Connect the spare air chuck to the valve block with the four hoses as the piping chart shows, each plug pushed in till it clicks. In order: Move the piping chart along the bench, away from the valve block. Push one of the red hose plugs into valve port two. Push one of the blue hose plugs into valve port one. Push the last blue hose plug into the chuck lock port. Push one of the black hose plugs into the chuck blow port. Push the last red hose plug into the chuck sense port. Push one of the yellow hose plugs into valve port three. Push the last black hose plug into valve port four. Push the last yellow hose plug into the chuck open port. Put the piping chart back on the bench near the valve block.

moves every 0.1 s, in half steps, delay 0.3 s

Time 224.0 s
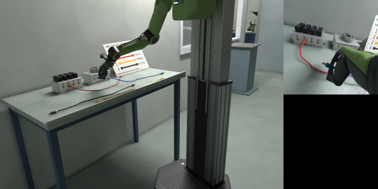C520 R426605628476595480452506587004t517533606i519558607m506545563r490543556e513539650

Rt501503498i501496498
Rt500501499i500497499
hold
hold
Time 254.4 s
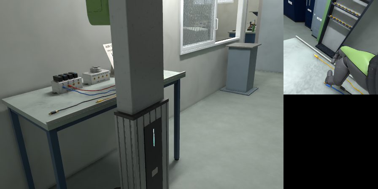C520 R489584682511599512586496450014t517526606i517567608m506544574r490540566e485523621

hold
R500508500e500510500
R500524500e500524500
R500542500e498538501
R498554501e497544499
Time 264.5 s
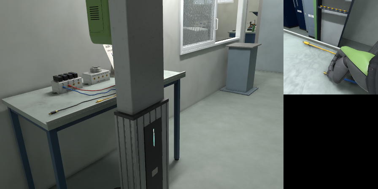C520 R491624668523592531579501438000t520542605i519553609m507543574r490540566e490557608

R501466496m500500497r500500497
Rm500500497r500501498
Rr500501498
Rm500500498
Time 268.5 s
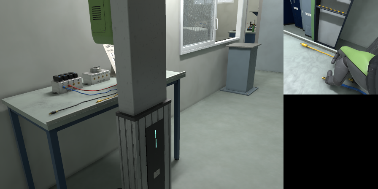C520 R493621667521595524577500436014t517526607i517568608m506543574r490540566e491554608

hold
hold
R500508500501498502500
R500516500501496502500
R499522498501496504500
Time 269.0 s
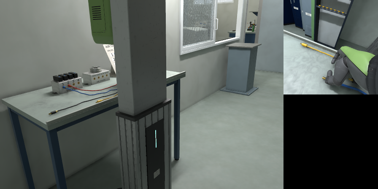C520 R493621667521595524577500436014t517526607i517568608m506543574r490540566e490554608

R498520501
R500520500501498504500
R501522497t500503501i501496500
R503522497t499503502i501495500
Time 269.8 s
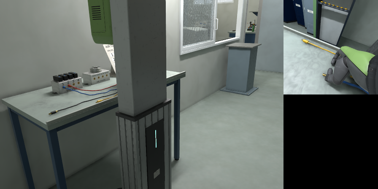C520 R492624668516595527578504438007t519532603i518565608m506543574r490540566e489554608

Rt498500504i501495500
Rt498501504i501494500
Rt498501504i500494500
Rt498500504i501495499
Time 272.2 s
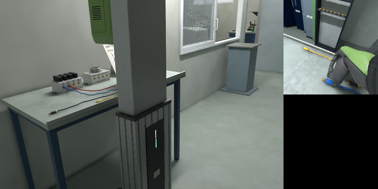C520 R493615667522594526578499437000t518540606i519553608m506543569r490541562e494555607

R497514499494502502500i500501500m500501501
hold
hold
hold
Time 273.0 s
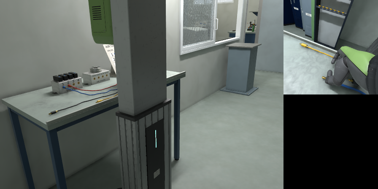C520 R493621666521595524577499436014t517526607i517568608m506544574r490540566e491555608

R502520499
R503522497
R503522497498500501500t499503502i500495500
hold
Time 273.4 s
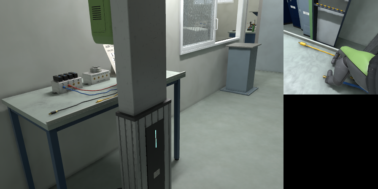C520 R493623667521594525575501433013t518527605i517568608m506544574r490540566e489554609

Ri501495500
Rt498500504i501495500
Rt498499504i501495500
Rt498500504i500495500
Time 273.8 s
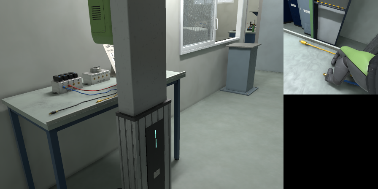C520 R492624668519594527575504434007t519532603i517564608m506544574r490540566e488553609

Rt498500504i500495500
Rt498501504i501495500
Rt498500504i501495500
Rt498500504i501495500
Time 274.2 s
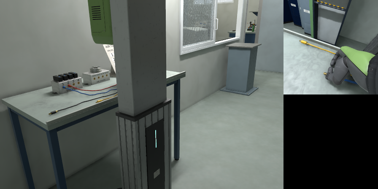C520 R492624668519594528575505434001t520536603i518559608m506544574r490540566e488553609

Rt497499503i500497499
Rt497500504
R510512492t497500503i500498499
R510504492494500496500t497501503
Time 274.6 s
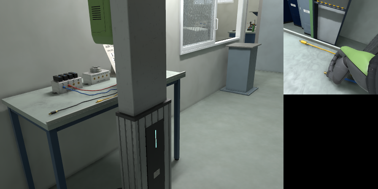C520 R492624668519594527575504434000t520541603i519553609m506544574r490540566e488553609

R508494493t497501503
R506480494494502494500t498499501i501496497
R504462494495502493500t499503498i501492495m500500498r500500498
R502448495495502493500t500500499i501495497m500500497r500500497
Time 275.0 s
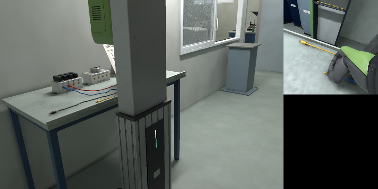C520 R493624668519594526575503434000t520542604i519554609m506544574r490540566e488553609

R501456496496502495500m500500497r500500497
R502478499m500500497r500500497
Rm500500497
Rr500501498
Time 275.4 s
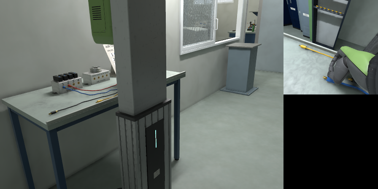C520 R493618667523594523574498433000t518541605i519552608m506544572r490540564e490553609

hold
R498498501t499500500i500499498
R494498506501498502500t499494501i499506499m500500502r500500502
R491498512501496504500t499488501i498514500m500500505r500499505
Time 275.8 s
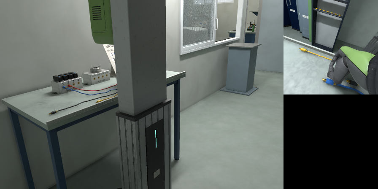C520 R493615667525594522574496432000t518541605i519552608m506544569r490541561e491553610

R491500512501490504500t499486502i498515500m500500505r500499505
R494500508499490504500t500490502m500499503
R497500503t500496500m500500502
R498498501
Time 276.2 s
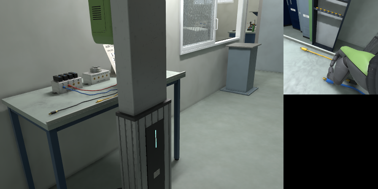C520 R492615668523595523574498433001t517535606i518558608m506544571r490541563e490552610

Ri500499500
Ri500499500
hold
hold
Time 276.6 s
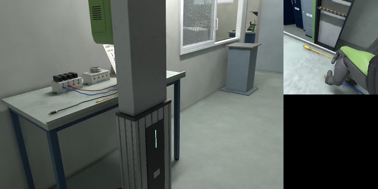C520 R492615669520595523577499436015t517526607i517568608m506544574r490540566e490552610

R500510500e502510499
R500524500e502524499
R500534500e502534499
R500528500e502530499
R500514500
hold
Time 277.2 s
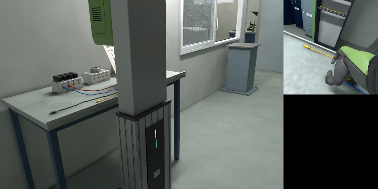C520 R492617669520595523577499436014t517526606i517567608m506544574r490540566e490555610

hold
hold
hold
R494496502506496500500
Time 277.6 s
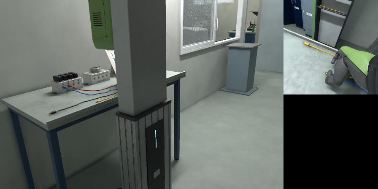C520 R492621669520595523577499436014t517526606i517567608m506544574r490540566e490558610

R488490502511490502500
R483482500517486505500
R480480498519484506500
R477488495513488506500
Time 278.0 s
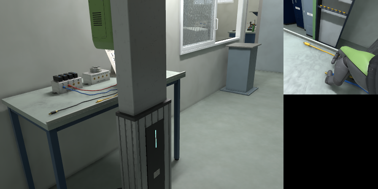C520 R491620670519595526578501438014t517526606i517567608m506544574r490540566e491559609

R476500494501496504500
R483512493488506502500
R490520495480512498500
R494518496480510498500
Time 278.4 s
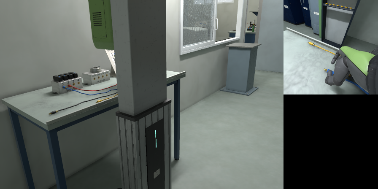C520 R487617669513592537584510446014t517526606i517567608m506544574r490540566e497563605

R496512495485508499500
R499506496
hold
hold
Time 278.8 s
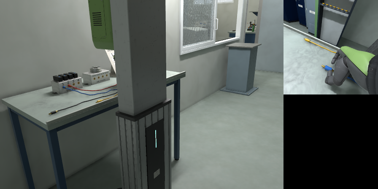C520 R485620668515596525580503440014t517526606i517567608m506544574r490540566e490561608

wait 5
R501508502500498500500
R503514503501498502500
R503518503501498502500
R501518502
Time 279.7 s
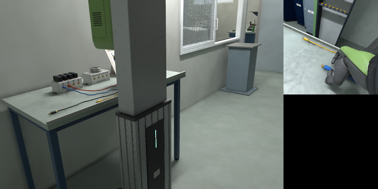C520 R485621668516596523579501439014t517526606i517567608m506544574r490540566e488559609

R498518501501498502500
R499516498
R499510498
R500504500
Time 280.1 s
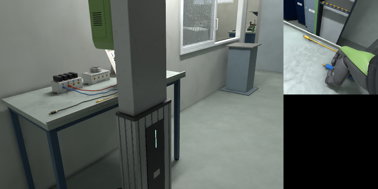C520 R485624668514596523580503440014t517526606i517567608m506544574r490540566e487559609

hold
Rt500504500i500496501
Rt500505500
Ri500495500
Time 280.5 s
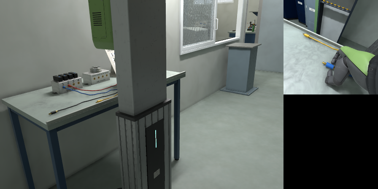C520 R485626668513596523580503440014t517526606i517567607m506544574r490540566e487560609

Ri500495500
Rt500502500i500495500
Ri500496500
Rt500503500i500496501
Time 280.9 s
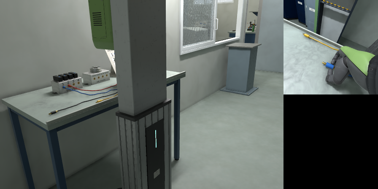C520 R485626668513596523580503440007t517531606i518563608m506544574r490540566e487559609

Rt500500499i500499499m500500499
Rt501504497i501495497m500500497r500500498
Rt502508495i502492495r500500497
Rt501509496m500500497r500500497
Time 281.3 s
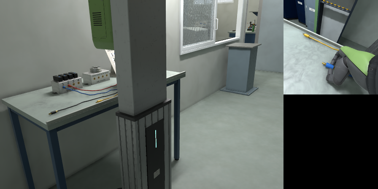C520 R485626668513596523580503440004t517532607i518559608m506544574r490540566e487559609

R500492500t500506498i501494498m500500497r500500497
R500484500499502498500t500502500i500496500m500500497r500500497
R500474500i500496499m500500497r500500497
R498466501501500497500m500500497r500500497
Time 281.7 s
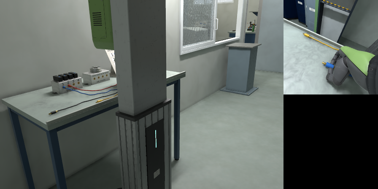C520 R485627668513596523580503440002t518534605i519558606m506544571r490540563e487560609

R500466500508494497500t500503498m500500497r500501497
R502472499517490500500
R501476497524486502500i501495497m500500497r500501498
R501476497524486502500r500501499
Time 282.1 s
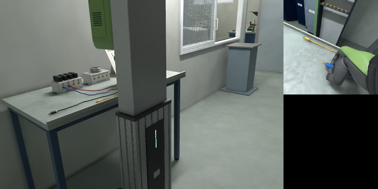C520 R485621668515596524580503440003t518533606i518559608m507544567r490540559e488560609

R502484499515490501500m500501498
R500494500r499501499
R498500501500500500500
hold
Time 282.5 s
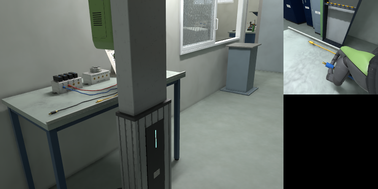C520 R485615669511591540585512449003t518534606i518559608m507544564r490542557e497564603

hold
hold
R487500498497492503500
R472500499494482506500
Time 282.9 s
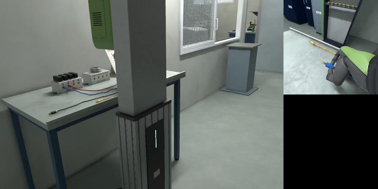C520 R485615669511591540585513449003t518534606i518559608m507545563r489543556e499564603

R464500500490472508500
R465500502489466506500
R466502501489464506500
R466502501489462506500
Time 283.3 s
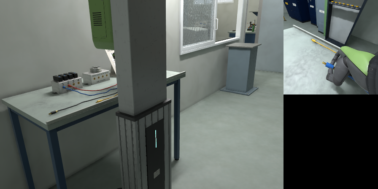C520 R481615669505592538589513456003t518534606i518559608m507545563r489543556e498565602

R464502500489462506500
R464502500491462505500
R464502500491462505500
R465502502491462505500
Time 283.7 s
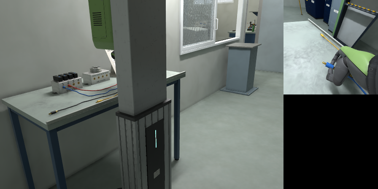C520 R475616669493595532596515476003t518534606i518559608m507545563r489543556e498566601

R465502502492462503500
R465500502493462505500
R465502502494462502500
R464502500494462502500
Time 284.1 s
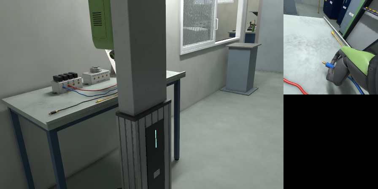C520 R466616668482596521598517505003t518534606i518559608m507545563r489543556e497567600

R464502500494460502500t500502499
R464502500496460501500
R465502502496460501500
R465502502498462501500
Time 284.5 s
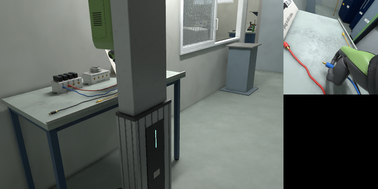C520 R459617668476596510593520531003t518534606i518559608m507545563r489543556e496567599

R469500503498468501500
R475500500501474502500
R485500499501486502500
hold
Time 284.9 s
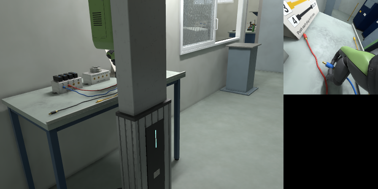C520 R452617668474597501581521555003t518533606i518558608m507545563r489543556e494568598

R500500500500500500500
R500500500
hold
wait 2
B500500501
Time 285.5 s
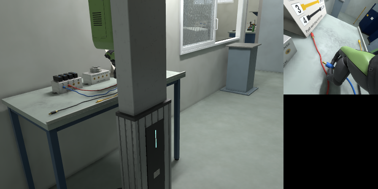C520 R449617668474596499576521562003t518533606i518558608m507545563r489543556e494568598

B503500511
B507500528
R496500499 B510500544
B511500548
B509500538
B505500519
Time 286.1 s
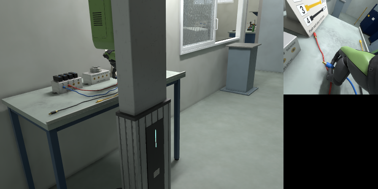C520 R444617668473596498574522564003t518533606i518558608m507545563r489543556e490568599

hold
R506498501500500500500
hold
hold
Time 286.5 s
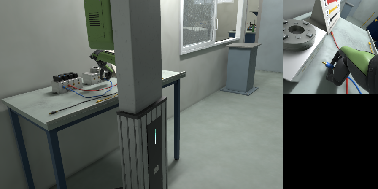C520 R423617665474596495567521571003t518533606i518558608m507545563r489543556e477568602

hold
R500500498
hold
hold
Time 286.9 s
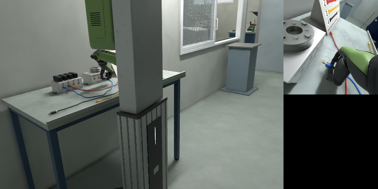C520 R424617666474596495567522571003t518533606i518558608m507545563r489543556e477568602

hold
Rt499502499i501495497
hold
hold
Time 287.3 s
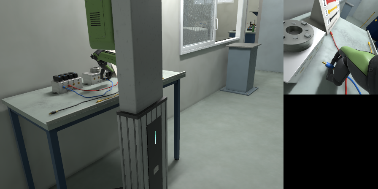C520 R424617666474596495567522571003t518533606i518558608m507545563r489543556e477568602

hold
hold
hold
hold
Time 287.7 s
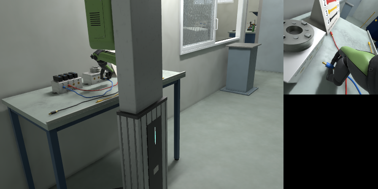C520 R424617666474596495567521571003t517533606i518558607m507545563r489543556e477568602

R509490492500500498500
R515482485499500494500
R511486485
R501498494498498498500
R493510504
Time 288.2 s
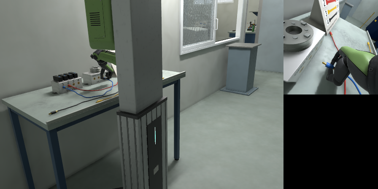C520 R425617665475597495567521571003t517533606i518558607m507545563r489543556e478568602

R488514509498498500500
R491510506
hold
R500500500
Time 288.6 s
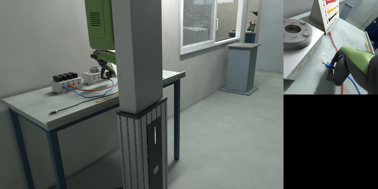C520 R426616664476597494567521571003t517533606i518558607m507545563r489543556e478569602

hold
hold
hold
hold
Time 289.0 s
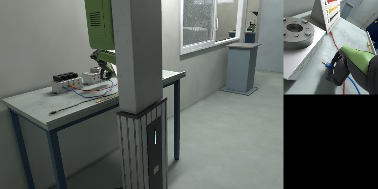C520 R425617665476597493566521572003t517533606i518558607m507545563r489543556e477568602

R500500500500500500500
hold
R493500506
R486500511498500502500
R481498516
R483500516498500502500
R483500516
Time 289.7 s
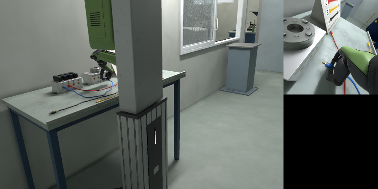C520 R424617665476597493566522572003t517533606i518558607m507545563r489543556e477568602

R484500514498500502500
R483498516498500502500
R483500514
R484500512498500502500
